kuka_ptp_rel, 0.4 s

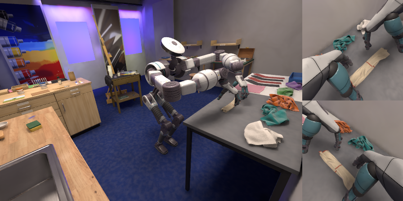R joints 125 31 -84 112 70 -77 67, 692 69 884, -21 7 -98, 94 30 -18, 112, tips 21 -8 153, 30 124 155, 6 123 155. L joints 148 64 -112 116 87 -58 38, 693 247 883, -20 -6 -98, -94 31 17, 109, tips 21 7 153, 30 -122 155, 5 -123 155. Torso joints 279. Base. Camera 1107 -1068 1407, -72 57 -41, 65 76 -8

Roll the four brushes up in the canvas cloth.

R: PTP_REL {A1 -0.55, A2 4.89, A3 -0.39, A4 9.68, A5 -6.86, A6 2.69, A7 -3.34}
R: GRIP(119.0)
R: SET_thumb({thumb_x -0.1, thumb_y -2.8, thumb_z -2.0})
R: SET_index({index_x 0.1, index_y 4.2, index_z -2.0})
R: SET_middle({middle_x 0.0, middle_y 3.4, middle_z 0.0})
L: PTP_REL {A1 -0.39, A2 6.87, A3 0.64, A4 7.70, A5 -6.53, A6 3.71, A7 -5.14}
L: GRIP(118.7)
L: SET_thumb({thumb_x -0.1, thumb_y 2.9, thumb_z -2.0})
L: SET_index({index_x 0.3, index_y -8.0, index_z -1.5})
L: SET_middle({middle_x 0.0, middle_y -3.6, middle_z -1.0})
